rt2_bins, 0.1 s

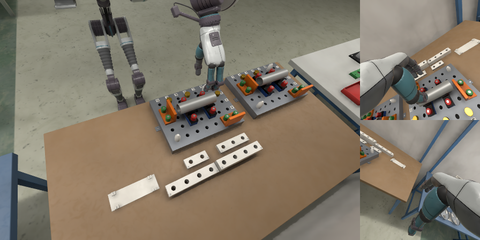R 543 -404 316, 0 0 -100, 100 0 0, 119, tips 21 -14 152, 30 130 154, 6 130 155. L 810 243 256, 0 0 -100, -100 -5 0, 61, tips 21 -17 153, 34 -99 155, 9 -99 155. Base. Camera 1169 -41 674, -45 27 -85, 38 92 9

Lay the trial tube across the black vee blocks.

1 128 128 128 128 128 128 0 128 128 128 128 128 128 128 128 128 128 128 128 128 128 128 124 128 128 128 128 128 128 128 128 128 128 128 128
